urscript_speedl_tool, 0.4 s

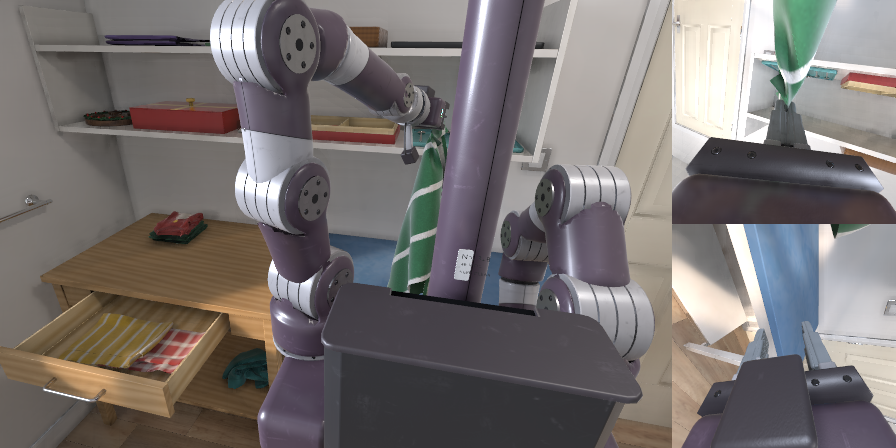R 388 659 735, 17 43 89, 8 -90 42, 50. L 215 133 803, 57 32 76, -80 2 60, 3. Base. Camera 1537, 0 42 91, 100 -1 0

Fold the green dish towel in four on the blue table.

speedl(in_tool([0.133, -0.050, 0.022, -0.34, 0.26, -0.10]), a=5) # right
rq_move(120) # right
speedl(in_tool([0.000, 0.001, -0.001, 0.00, 0.00, 0.00]), a=5) # left
rq_move(255) # left
set_base([0.000, 0.000, 0.000])
